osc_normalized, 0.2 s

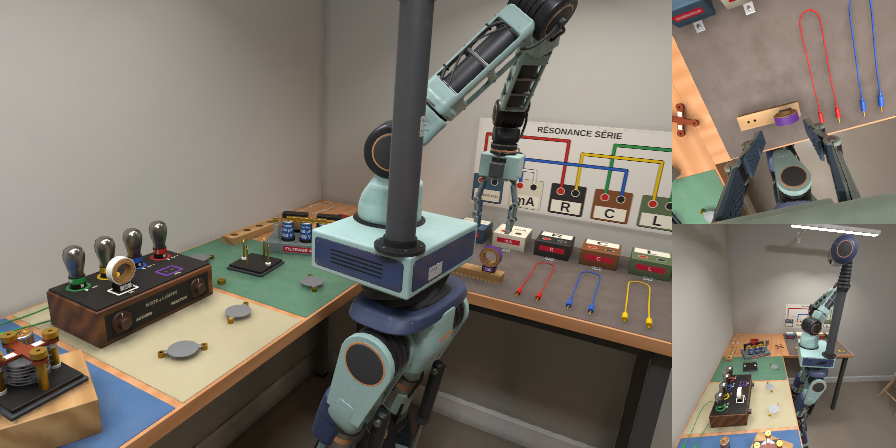R -46 -386 159, 1 1 -100, -99 -11 -1, 69. Base. Camera -499 839 536, 59 -75 -30, -78 -63 3

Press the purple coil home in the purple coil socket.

[-0.005, -0.004, -0.124, 0.000, 0.000, 0.000, 0.00, 0.000, 0.000, 0.000]
